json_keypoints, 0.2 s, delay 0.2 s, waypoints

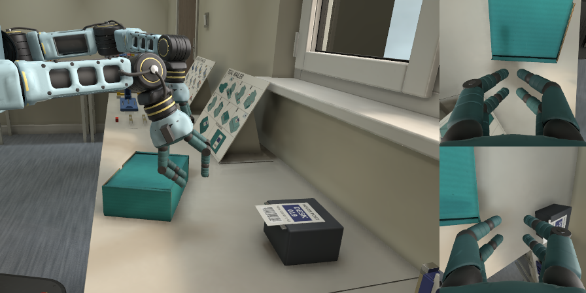R 666 -109 124, 43 10 -90, 89 9 44, 35, tips 18 -26 131, 19 25 131, -19 25 131, -19 -25 131. L 570 149 136, 1 -1 -100, -100 -5 -1, 12, tips 18 14 131, 19 -14 131, -19 -14 131, -19 14 131. Base. Camera 760 -758 397, -6 95 -31, 100 8 6
{"right": {"points": [613.9, -120.8, 231.4, 641.2, -111.7, 111.7, 690.0, -107.0, 135.6], "thumb": [18.3, -25.5, 131.1], "index": [18.6, 25.2, 131.0], "middle": [-18.6, 25.5, 130.8], "ring": [-18.6, -25.1, 131.1]}, "left": {"points": [569.0, 150.7, 256.4, 553.6, 148.2, 136.3, 585.9, 149.7, 136.5], "thumb": [18.5, 14.2, 131.0], "index": [18.6, -14.4, 130.9], "middle": [-18.6, -14.1, 131.1], "ring": [-18.6, 13.9, 131.1]}, "base": [0.0, 0.0, 0.000]}

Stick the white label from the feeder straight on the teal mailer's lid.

{"right": {"points": [662.3, -203.0, 158.9, 746.2, -177.8, 72.5, 773.9, -170.9, 118.3], "thumb": [18.4, -25.7, 131.2], "index": [18.6, 25.1, 131.2], "middle": [-18.6, 25.7, 130.9], "ring": [-18.6, -26.0, 131.2]}, "left": {"points": [568.5, 149.7, 256.0, 551.6, 148.8, 136.0, 584.1, 149.5, 135.9], "thumb": [18.5, 14.1, 131.3], "index": [18.6, -14.8, 131.0], "middle": [-18.6, -15.0, 131.3], "ring": [-18.6, 14.3, 131.3]}, "base": [-0.2, 0.1, 0.000]}
